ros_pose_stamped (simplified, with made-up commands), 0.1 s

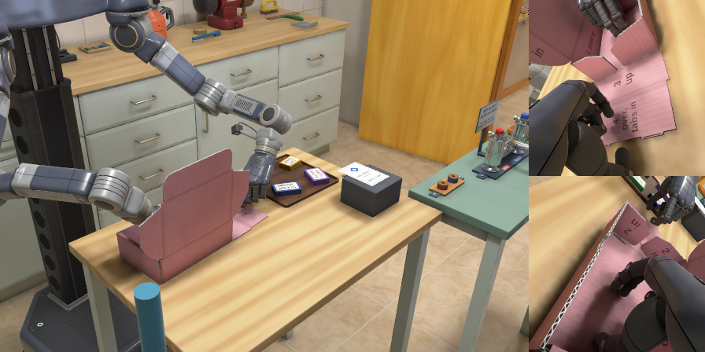R 534 -124 17, 5 1 -100, 7 100 1, 57, tips 15 11 124, 24 83 125, 6 82 125, -10 40 66, -21 39 59. L 562 145 13, 3 -12 -99, -23 97 -12, 26, tips 17 -18 107, 16 -75 107, 6 -43 74, -10 -40 66, -22 -39 60. Base. Camera 1305 -756 741, -53 70 -48, 79 61 1
right_pose: {position: {x: 0.5338, y: -0.1242, z: 0.0173}, orientation: {x: 0.034, y: 0.999, z: 0.005, w: 0.026}}
right_gripper: {position: 0.0568}
right_thumb: {thumb_x: 0.0149, thumb_y: 0.0108, thumb_z: 0.1240}
right_index: {index_x: 0.0236, index_y: 0.0828, index_z: 0.1254}
right_middle: {middle_x: 0.0061, middle_y: 0.0825, middle_z: 0.1252}
right_ring: {ring_x: -0.0100, ring_y: 0.0400, ring_z: 0.0663}
right_little: {little_x: -0.0212, little_y: 0.0392, little_z: 0.0594}
left_pose: {position: {x: 0.5620, y: 0.1453, z: 0.0132}, orientation: {x: -0.115, y: 0.992, z: -0.060, w: 0.009}}
left_gripper: {position: 0.0260}
left_thumb: {thumb_x: 0.0166, thumb_y: -0.0184, thumb_z: 0.1067}
left_index: {index_x: 0.0163, index_y: -0.0754, index_z: 0.1074}
left_middle: {middle_x: 0.0061, middle_y: -0.0435, middle_z: 0.0744}
left_ring: {ring_x: -0.0097, ring_y: -0.0403, ring_z: 0.0662}
left_little: {little_x: -0.0216, little_y: -0.0390, little_z: 0.0598}
base: {forward: 0.0000, left: 0.0000, turn_left: 0.000}

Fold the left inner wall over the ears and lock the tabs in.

right_pose: {position: {x: 0.5329, y: -0.1245, z: -0.0038}, orientation: {x: 0.035, y: 0.999, z: -0.001, w: 0.024}}
right_gripper: {position: 0.0577}
right_thumb: {thumb_x: 0.0165, thumb_y: 0.0142, thumb_z: 0.1250}
right_index: {index_x: 0.0235, index_y: 0.0905, index_z: 0.1252}
right_middle: {middle_x: 0.0060, middle_y: 0.0821, middle_z: 0.1252}
right_ring: {ring_x: -0.0101, ring_y: 0.0399, ring_z: 0.0663}
right_little: {little_x: -0.0214, little_y: 0.0392, little_z: 0.0591}
left_pose: {position: {x: 0.5632, y: 0.1431, z: 0.0045}, orientation: {x: -0.110, y: 0.992, z: -0.064, w: 0.004}}
left_gripper: {position: 0.0258}
left_thumb: {thumb_x: 0.0167, thumb_y: -0.0182, thumb_z: 0.1066}
left_index: {index_x: 0.0163, index_y: -0.0757, index_z: 0.1075}
left_middle: {middle_x: 0.0061, middle_y: -0.0435, middle_z: 0.0748}
left_ring: {ring_x: -0.0097, ring_y: -0.0403, ring_z: 0.0666}
left_little: {little_x: -0.0211, little_y: -0.0389, little_z: 0.0593}
base: {forward: 0.0001, left: 0.0000, turn_left: 0.000}
